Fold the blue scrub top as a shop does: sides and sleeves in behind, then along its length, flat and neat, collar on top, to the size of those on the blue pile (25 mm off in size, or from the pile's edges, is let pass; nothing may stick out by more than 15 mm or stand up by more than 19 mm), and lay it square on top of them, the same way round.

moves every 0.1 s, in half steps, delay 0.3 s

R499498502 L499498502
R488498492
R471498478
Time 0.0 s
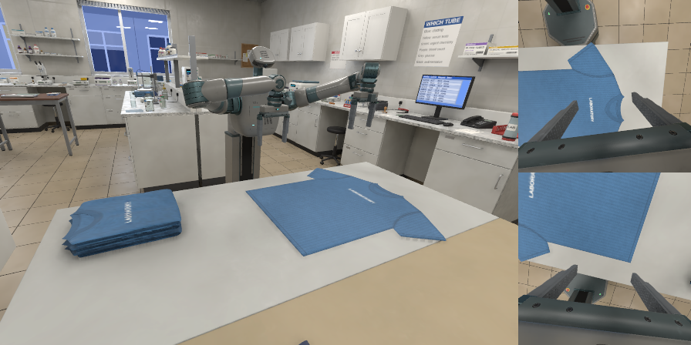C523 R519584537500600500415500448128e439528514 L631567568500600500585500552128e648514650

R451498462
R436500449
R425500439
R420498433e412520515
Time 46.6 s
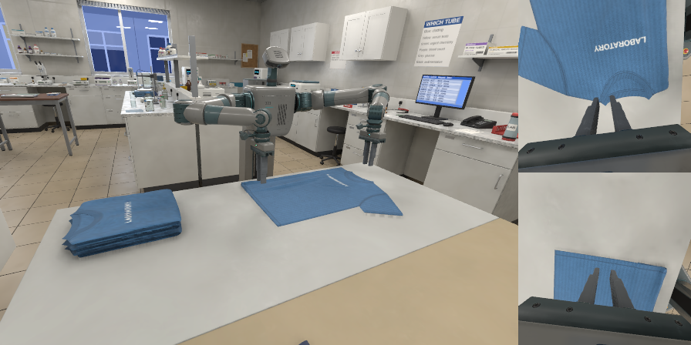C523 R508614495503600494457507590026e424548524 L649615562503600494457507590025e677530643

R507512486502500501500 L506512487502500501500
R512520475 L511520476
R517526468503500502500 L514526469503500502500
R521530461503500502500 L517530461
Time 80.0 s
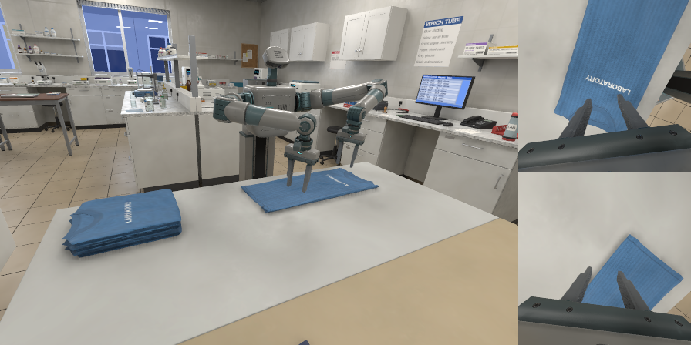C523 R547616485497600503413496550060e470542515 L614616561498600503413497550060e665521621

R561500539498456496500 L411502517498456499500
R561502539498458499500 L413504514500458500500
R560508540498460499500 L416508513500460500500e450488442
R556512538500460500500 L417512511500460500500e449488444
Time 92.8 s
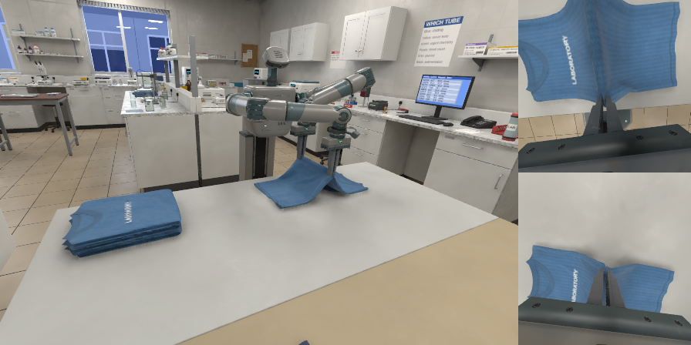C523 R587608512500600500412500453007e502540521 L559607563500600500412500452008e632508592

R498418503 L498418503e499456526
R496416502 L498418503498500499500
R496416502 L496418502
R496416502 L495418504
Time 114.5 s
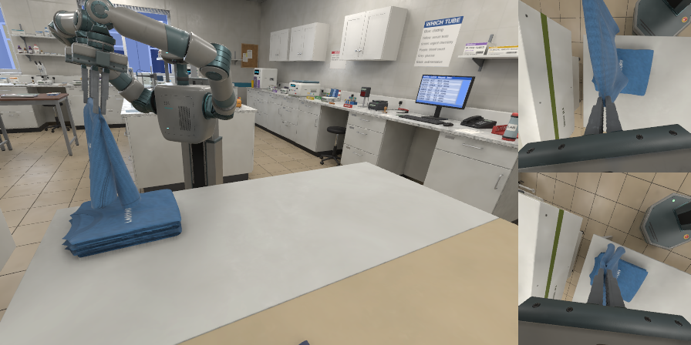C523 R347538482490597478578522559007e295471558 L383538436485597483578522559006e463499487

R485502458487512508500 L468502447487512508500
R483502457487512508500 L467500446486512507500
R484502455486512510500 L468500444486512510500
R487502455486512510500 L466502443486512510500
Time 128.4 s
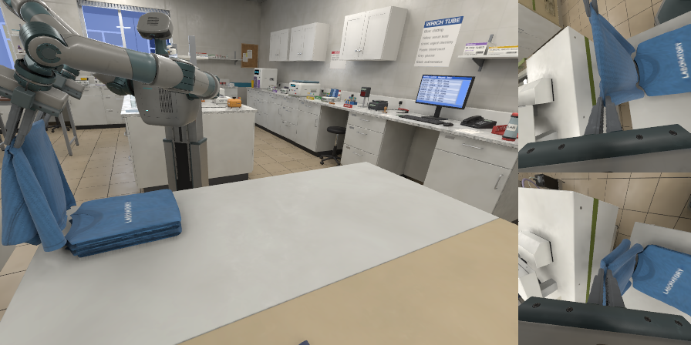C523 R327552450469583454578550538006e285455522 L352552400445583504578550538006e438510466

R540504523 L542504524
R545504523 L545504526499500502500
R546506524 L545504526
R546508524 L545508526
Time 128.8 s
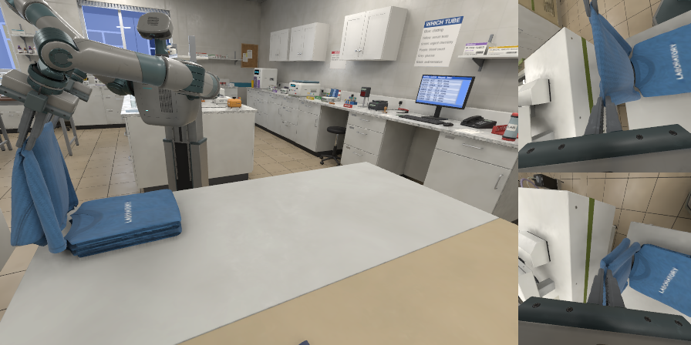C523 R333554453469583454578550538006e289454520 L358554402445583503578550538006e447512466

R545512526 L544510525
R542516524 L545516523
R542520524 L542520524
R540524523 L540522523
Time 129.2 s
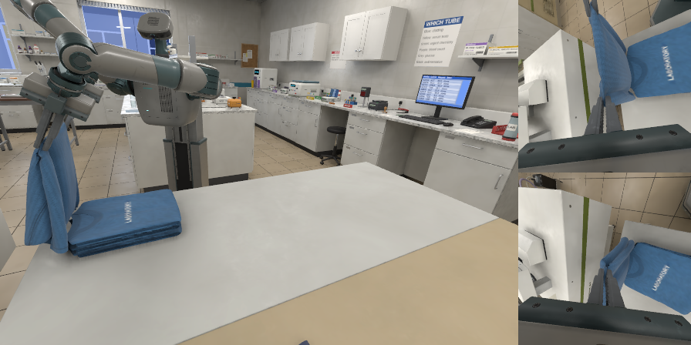C523 R340555456469583454578550538006e296454518 L365555406444583503577551538006e458513467

R539524521 L539522521
R536524522 L537522520e536510508
R534522521 L534522521
R533520520501500498500 L534520521499500497500
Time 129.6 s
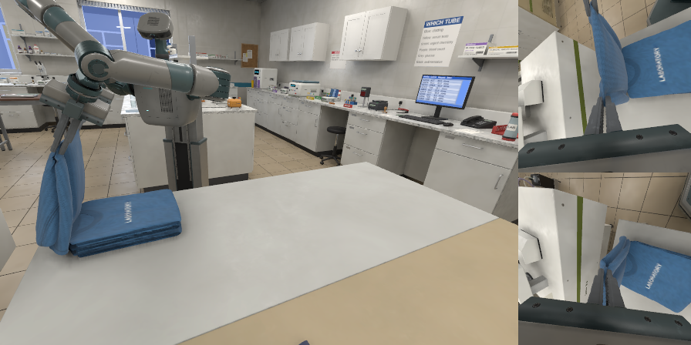C523 R347559460469583454578550538006e302455516 L372559409444583503577551538006e467516469

R531520519e533510486 L530520520
R528520516501502498500 L528518516
R525518517 L525518517499500497500
R522516515503502499500 L524516514
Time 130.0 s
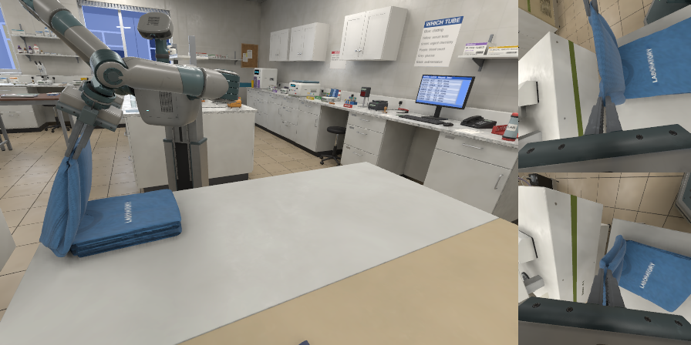C523 R353563462469583454578550538006e308456513 L378563412445583503578550538006e474517471

R520514513 L519514515
R515512510 L515512513
R510510510501500498500 L512510511
R505506506
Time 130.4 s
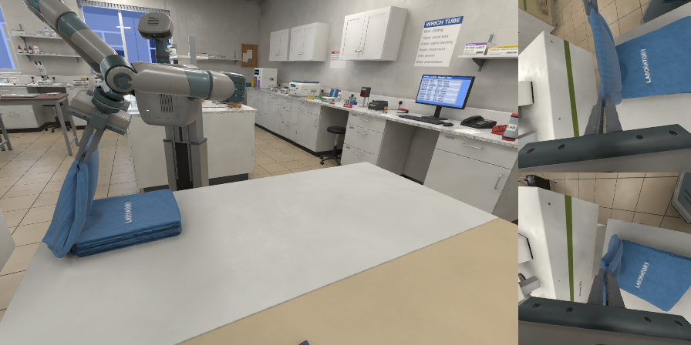C523 R357566464469584456578549538006e312458512 L382566414446584502578549538006e478518472

hold
hold
hold
hold
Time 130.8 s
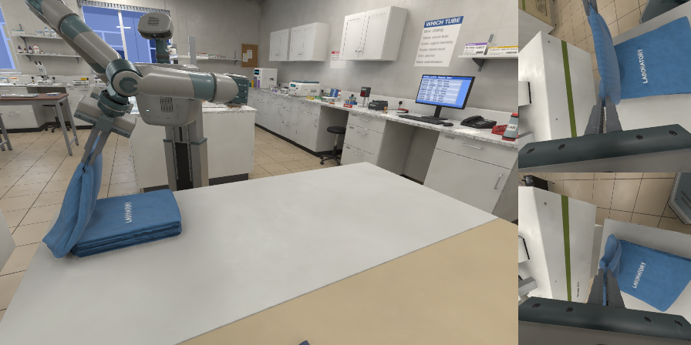C523 R359567465469585456579548538006e314459511 L384567415446584503578549538006e480519473

hold
hold
L496496502
L496496502498498499500
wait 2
L499498504500500500500
hold
R499498504
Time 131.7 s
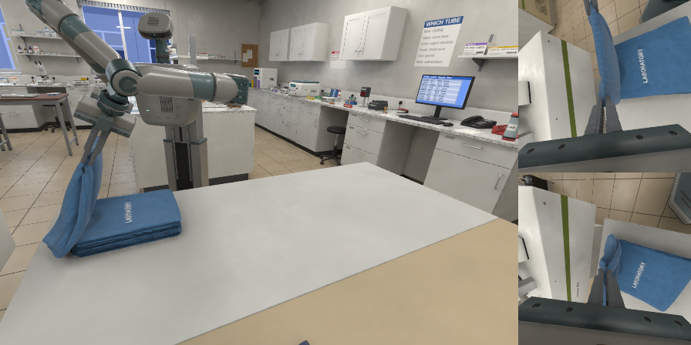C523 R359567465469585456579548538006e314459511 L383567415446584502578549538006e480519473

R505502506 L504502505
R510508510 L512508508501502498500
R517514514 L518514512
R522518515 L523518513
R525522517 L526522515501500498500
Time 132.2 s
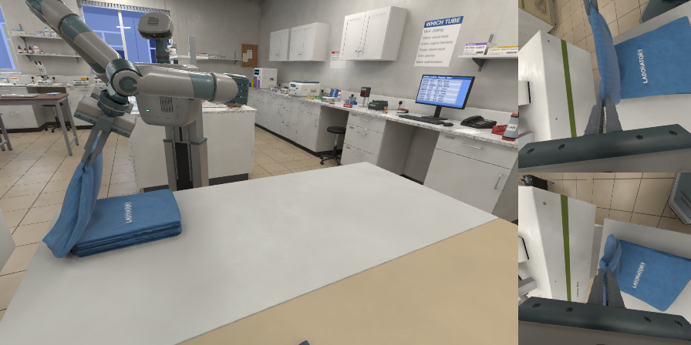C523 R359568465469585456579548538006e314459510 L384568415446584502578549538006e481519473

R528524516502502501500 L528524516
R531528519503502499500 L531526519499498497500
R533530520 L533530520
R534532521503500499500 L534532521497498498500
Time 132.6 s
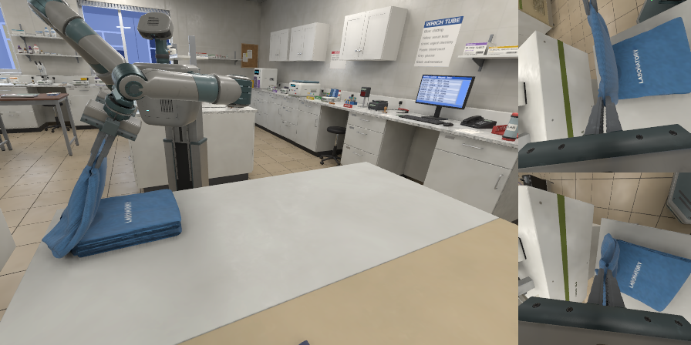C523 R363571467469585456579548538006e319461508 L388571417447585503579548538006e484521475

R536534522503500499500 L536534522
R538536523503502499500 L538534523497498498500
R539536524504502501500e549528485 L540536523498498496500
R539538524504502501500e551530486 L540538523498498496500
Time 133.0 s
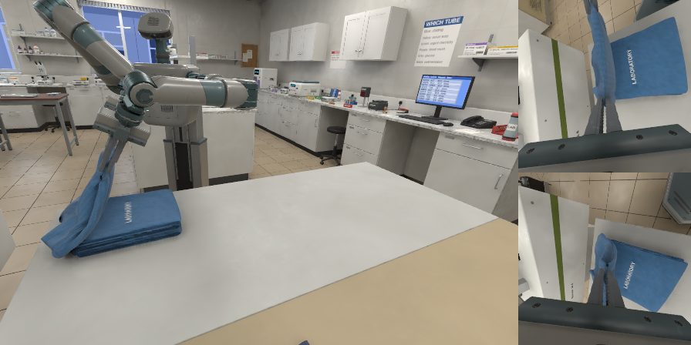C523 R368576470469585458579548539006e326465506 L393576419448586502579547539006e490523478

R539540524506502499500e547536484 L543540522496498495500
R541542525507504500500e537552474 L542540524496498495500
R542544524507504500500e528566466 L542542524495496494500
R541544525506504502500e530572467 L542544524495496494500
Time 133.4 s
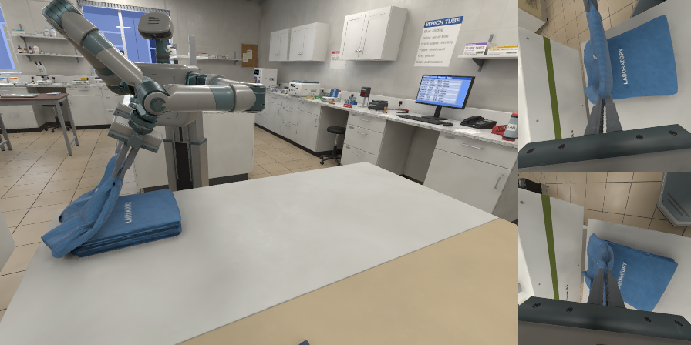C523 R375583473468586461579547539006e334469504 L400583422450586500580546539006e497526481

R542546524506502502500e530578467 L541544521493496496500
R541546525506502502500e527584468 L543544522495496497500
R541548525506504502500e522590467 L542546524495496497500
R539548524506504502500e523596470 L542548524495496497500
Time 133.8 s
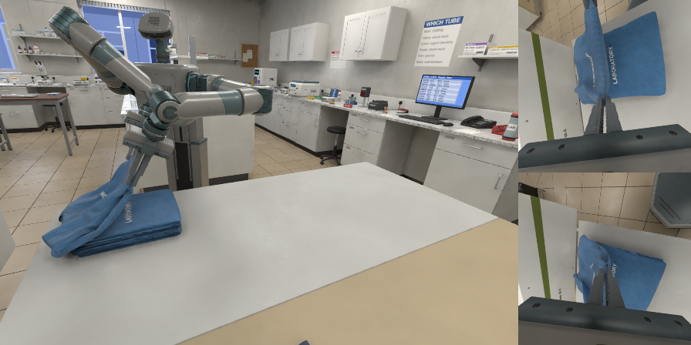C523 R382590477467588465580546539006e339479499 L407590426452588496580545539006e503528486

R539548524506504502500e524600472 L539548521493498496500
R539548521505502503500e521602476 L539546521492498497500
R538548523505502503500e523604480 L537546520492498497500
R536548522505502503500e525598485 L537548520495496497500
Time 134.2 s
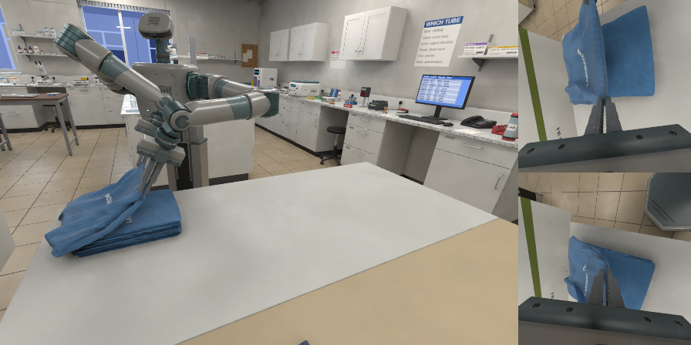C523 R389598480465588469580546539006e342494494 L414598429454589492580545540006e509531491

R534546521506504502500e527584492 L535546519495496497500
R533546520 L534544518495496497500
R531544519504502501500e529564500 L534544518495498497500
R528542519503502502500e526574501 L529540517495498497500
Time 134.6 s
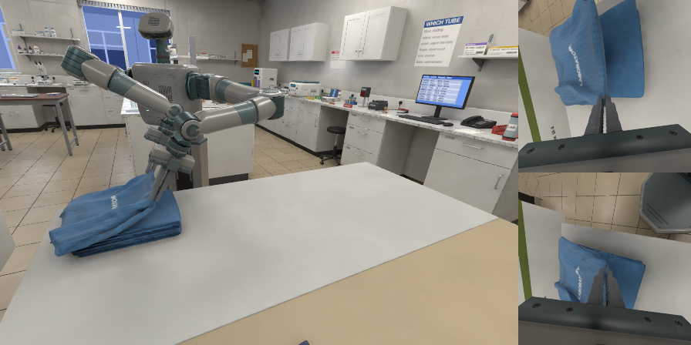C523 R395606484463589473580546539006e346509491 L421606432456589488580545539006e514533495

R526540518503502502500 L528540516
R525538517 L526538515497498498500e515508517
R524536514502502501500e524552507 L524534514496498499500e508504510
R523534516e520564506 L522532515e513508516
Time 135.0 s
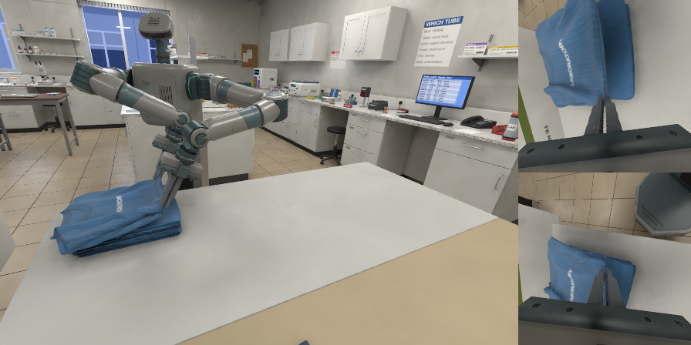C523 R401614486461589476580546539006e351520491 L426614434457589485580545539006e518536499

R520530513e507576504 L520530513e512514515
R517526511e504574505 L519526511498500499500e506510509
R513522509500500500500e503566507 L516522508e506510509
R509514508e503546507 L510514507e502506501
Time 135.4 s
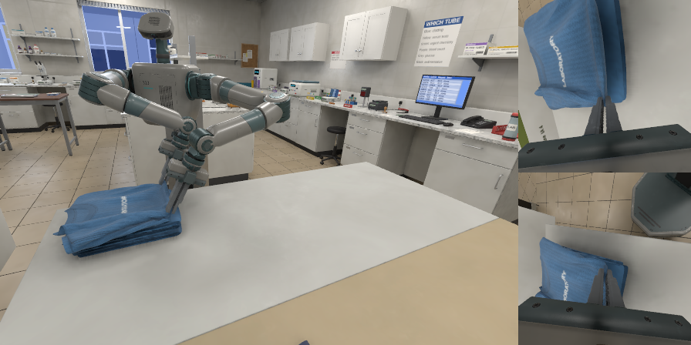C523 R405620488460589477580546539006e354529492 L430620436458589483580545539006e520537502

Re502526504
hold
hold
hold
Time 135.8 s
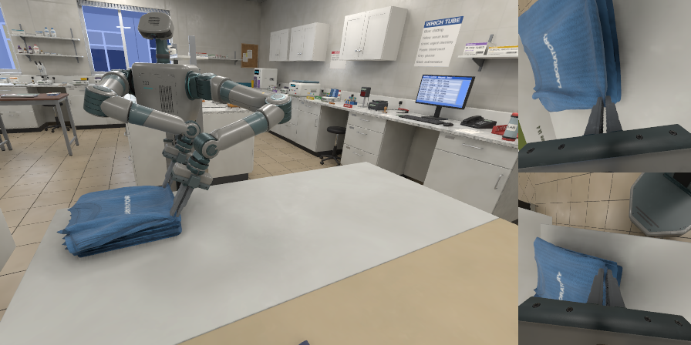C523 R406623489459588477580547538007e354538493 L432623437458589482580546539006e521538503

hold
R501502503504500498500
hold
hold
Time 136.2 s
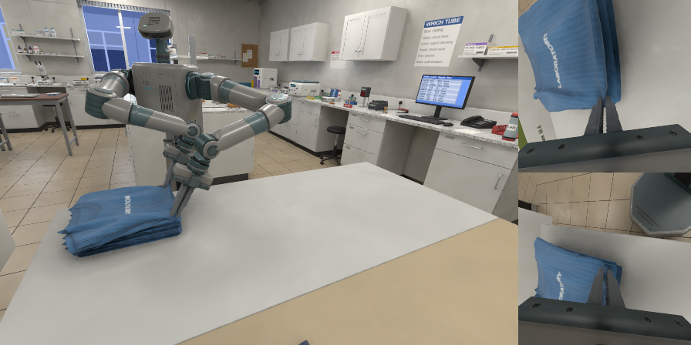C523 R407623489459588477580547538007e354538493 L432623437457589482580546539006e521538503

hold
hold
hold
hold
hold
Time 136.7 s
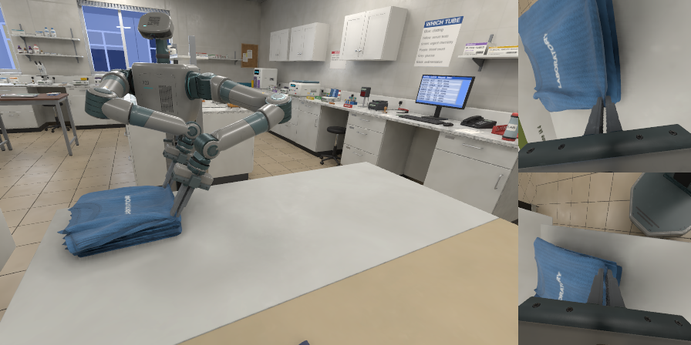C523 R407623489459588478580547539007e354538493 L432623437457589482580546539006e521538503

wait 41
L499498502500500500500
hold
hold
hold
hold
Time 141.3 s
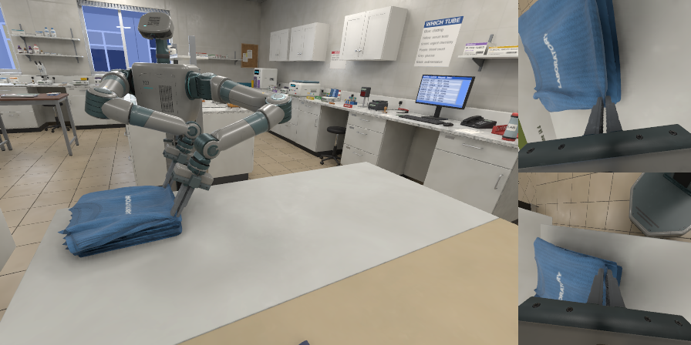C523 R407623489459589478580547539007e354538493 L432623437457588482580547538006e522538504

L499498502500500500500
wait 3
R499502504504500498523 L502504504501498496523
R499500504505500496500 L504508505501496491500
R501498503 L504506505
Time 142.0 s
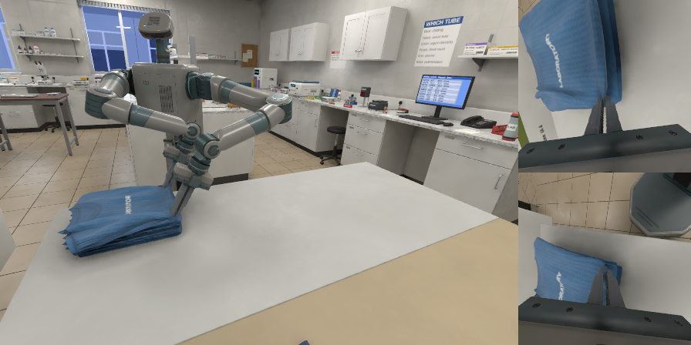C523 R407623489459588478580547539007e354538493 L432622437456588482579547538006e522538504

R499492502503500495500 L502498504502498494500
R501488503 L502490504
R501486506502498497500 L501486506502500497500
R504480505503498495500 L505480506502500494500
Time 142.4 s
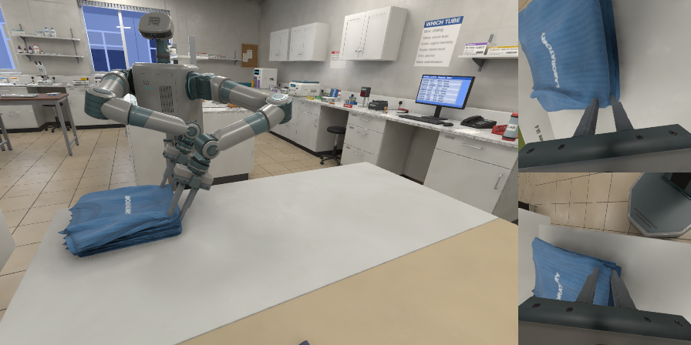C523 R407623489460589480580545540030e353538492 L433624437459590482580544540029e521537503

R508474506503500492500 L507474507504500491500
R510466507505500489500 L510466507505500489500
R512462508507500486500 L510460510507500486500
R507456507510500482500 L507454507510500482500
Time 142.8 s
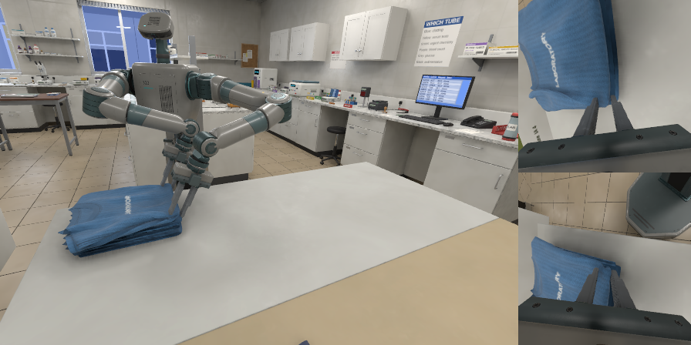C523 R408621490463591481581542541030e352536492 L434621437462591483581542541029e521536503

R501452506509500480500 L501452503509500480500
R491450499510500478500 L491450499511500476500
R483448496512500475500 L483448496512500475500
R478450493512500475500 L478448493512500475500
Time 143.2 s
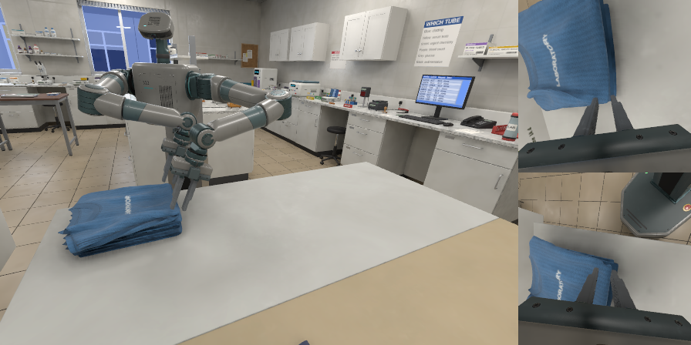C523 R410615491470594485584534542030e346534490 L436615438469594487584534542029e519532500

R477454491511500476500 L478452493511500476500
R483466493508500484500 L483466496508500481500
R491480499
R498492503502500497500
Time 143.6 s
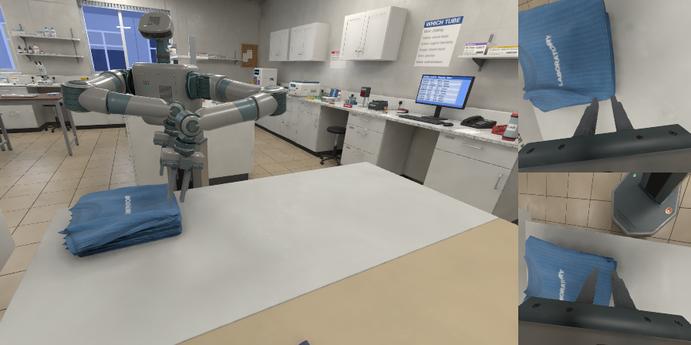C523 R407607489484598491588519544030e333531488 L433607437482598493588519544029e511527492

L501496503
hold
hold
hold
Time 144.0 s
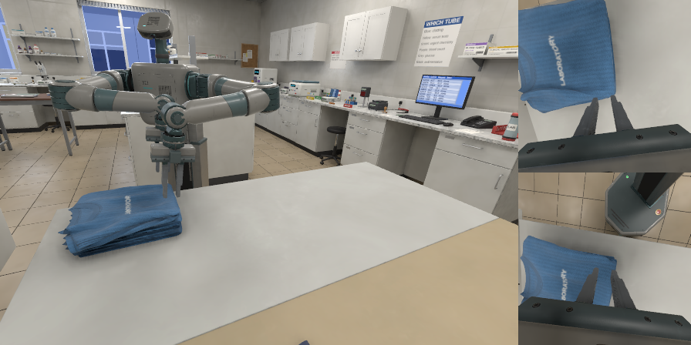C523 R406604489489599493589513545030e329531487 L432604437488599496589512544029e508526489

L497498501
R496500502 L497500501
hold
hold
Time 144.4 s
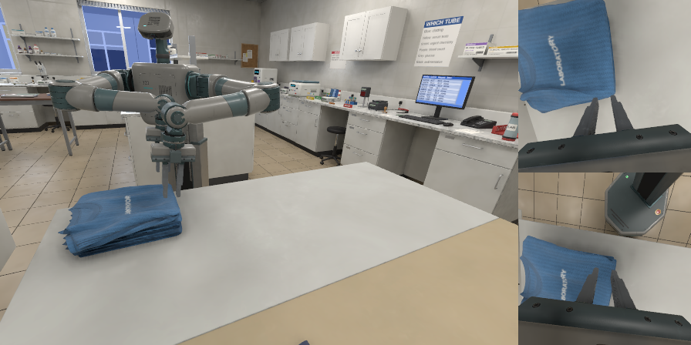C523 R406604489489599493589513544030e329531487 L432604437489599496589512544029e508526489

hold
hold
R493496500500506500500 L493494500500494500500
R487494498501512498500 L488492497502488501500e488492489
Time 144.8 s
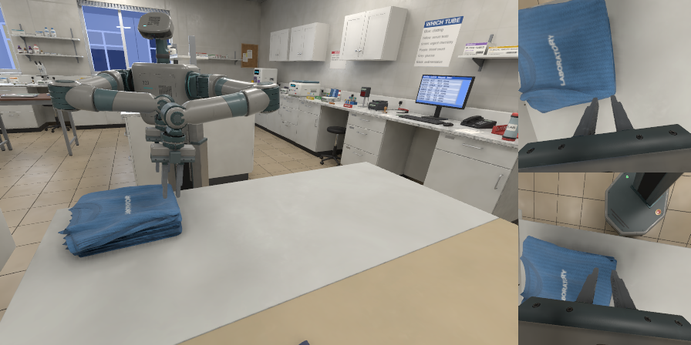C523 R406604489489599493589513545030e329531487 L432604436489599495589512544029e508526489

R482490495499520497500 L483488493503482499500
R479488495499524497500 L480488491503476499500
R476486496499528497500 L478486490501472498500
R473484494499532497500 L476484489501470498500
R471484493499534497500 L473482486501468498500
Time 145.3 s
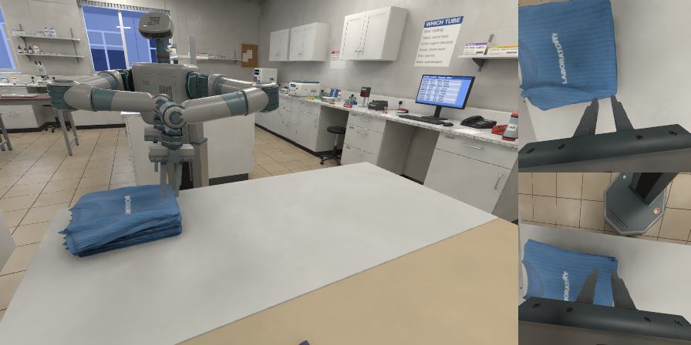C523 R404603488489599494592512538030e326531487 L430604435489599496586512550029e505524487

R470482491499538497500 L471480485503464499500
R468482490499540497500 L467480485503462499500
R465480491498542496500 L468478483504460498500
R463480490498544496500 L465478484504458498500
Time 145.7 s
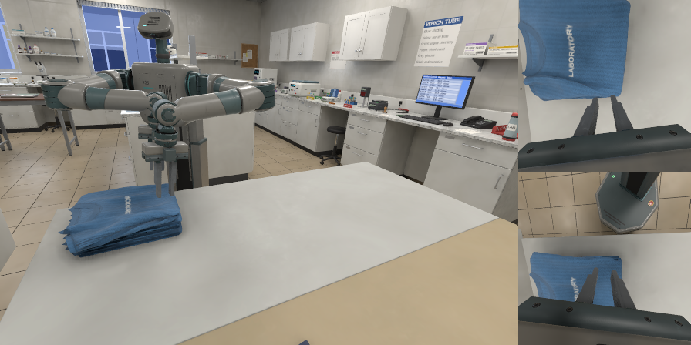C523 R400601487490599496597511521030e321530487 L426601433490599495576511564029e501523484

R462478489498544496500 L465478484504456498500
R462478489499546497500 L464478482503454499500
R461478490499546497500 L465478481504454498500
R461478490499548497500 L463476480504454498500
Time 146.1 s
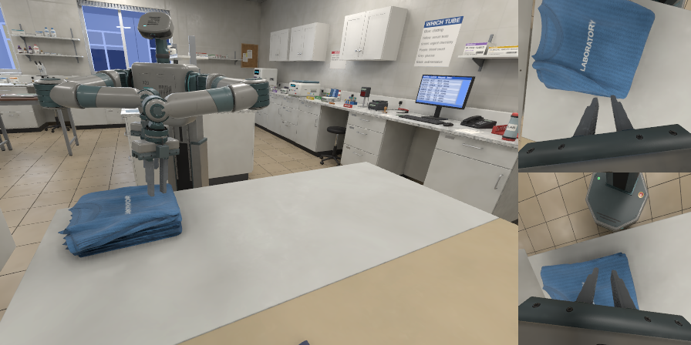C523 R394598485491600497600508497030e314529487 L421598430492600495559508580029e495522481

R459478489498548496500 L462476481504454498500
R460478487498548496500 L462476481502454497500e452486477
R460478487498548496500 L462476481501454498500e448482477
R461478490499548497500 L462476481501454498500
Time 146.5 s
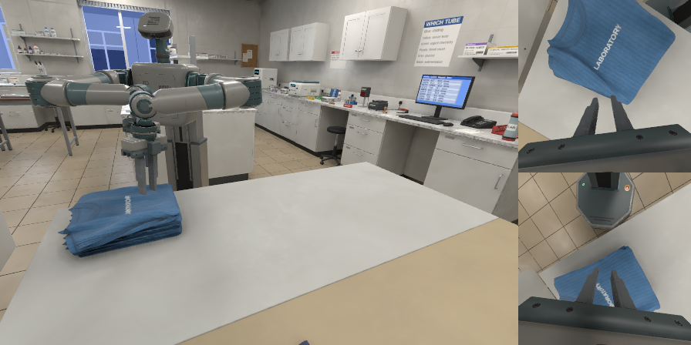C523 R388595483493600499596507471030e307528488 L416595427494600496536506593029e488520477

R462480491501546496500 L464478482503454499500
R463478490501544496500 L465476481504456498500
R463480490498544496500 L466478482504458498500
R463480490498542496500 L466480482504460498500
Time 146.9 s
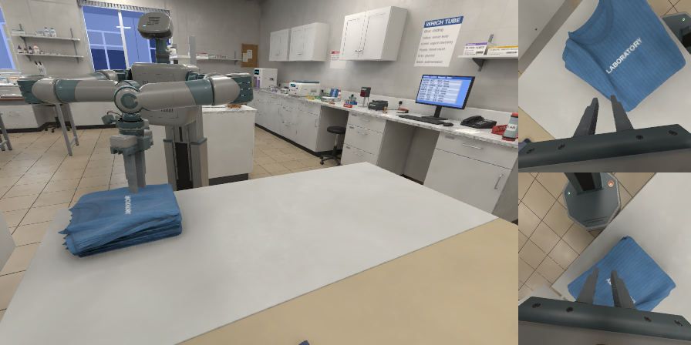C523 R382592480495600500584504446030e300527489 L410592423497600496511504599029e481517474

R467480492499540497500 L469480486503462499500
R470482491499538497500 L470482487501464498500
R471484493499536497500 L472482488501466498500
R473486494499532497500 L475484488501468498500
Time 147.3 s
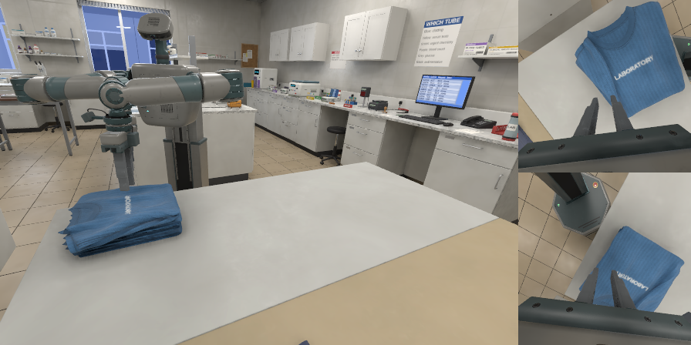C523 R376589478497600500569502427030e294526491 L404589420498600498487502599029e473515471

R475486495499528497500 L476484489501472498500
R477488494499524497500 L480486491501476498500
R481488496498522499500 L483488493501480498500
L489492498500486500500
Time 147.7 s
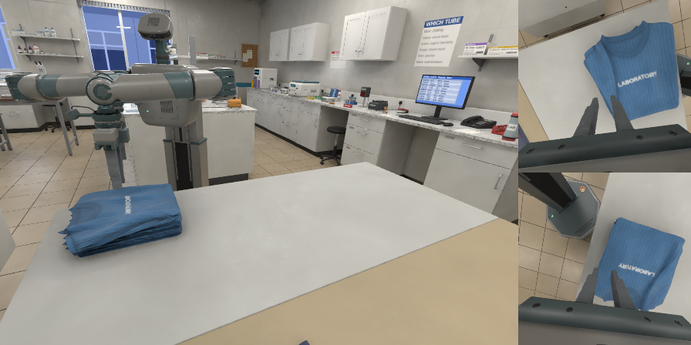C523 R372586477499600500555501416030e290526492 L400586418499600499470501595029e469514470

hold
hold
R499498502
hold
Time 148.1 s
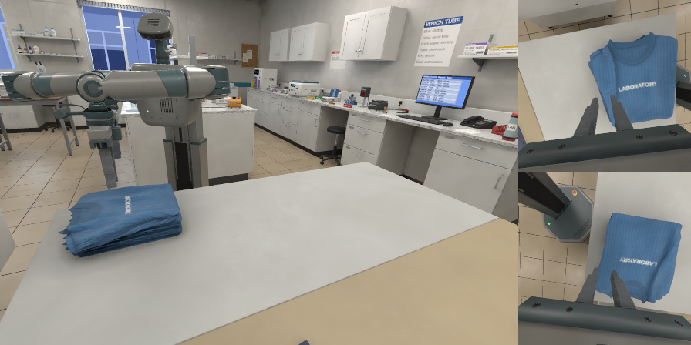C523 R369585476500600500543500410030e286525493 L397585416500600500458500591029e465513469

hold
hold
hold
R501498503
L501498503
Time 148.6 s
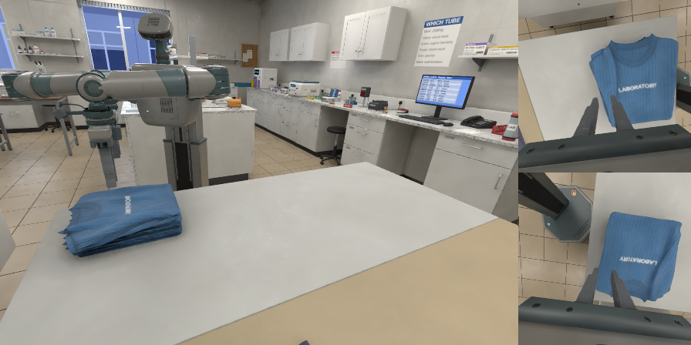C523 R369585476500600500543500410030e286525493 L397584416500600500457500590029e465513469

hold
R501498503
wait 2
R492504502495498497540 L493504503500500500522
R486512500492496494500 L484510502
R474522499486494488500 L474518499
R468528497483492486500 L465524498
R460534495478490483500 L459530496
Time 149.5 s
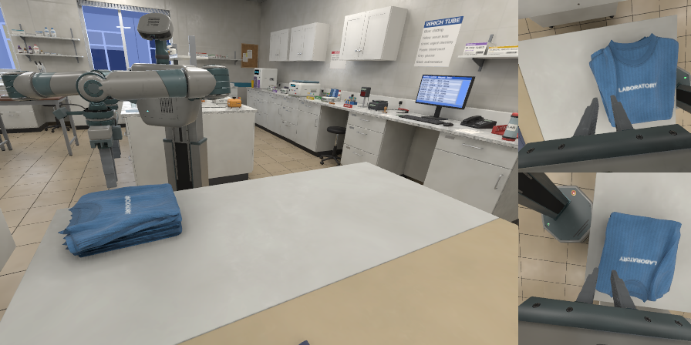C523 R369585476500600499543499410038e286525493 L398585416500600500457500590034e465514469

R456540494474488482500 L453534495
R450544495470486480500 L451540493500500500500
R449548497469486479500 L447544493
R446550495467486478500 L444546493
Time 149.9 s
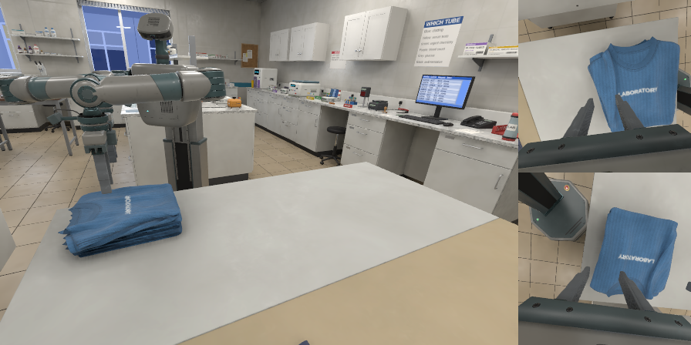C523 R364590475509599489547486413070e273531499 L392589415500600500457500590051e459517467

R446552495465486476500 L442544492
R446550495465484476500 L444546493
R448550494467484478500 L445544492500500500500
R448548494470484477500e411558616 L448544494
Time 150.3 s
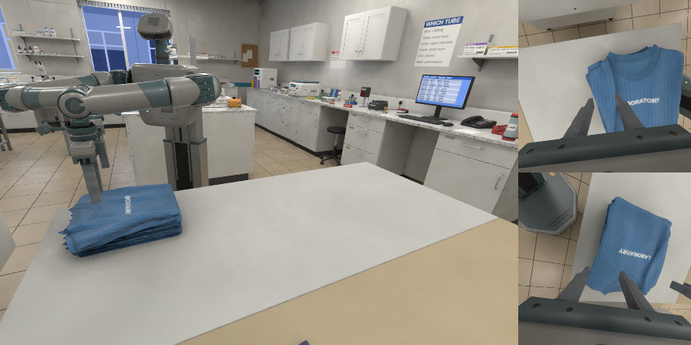C523 R355598473522594473550465421070e256542512 L383597413500600500457500590051e449521466

R453546495471486478500e420548615 L451542493
R456540494472488481500e432538606 L456536494
R462536496475490483500e447532592 L460534495
R469530496478492485500e457524577 L469526496
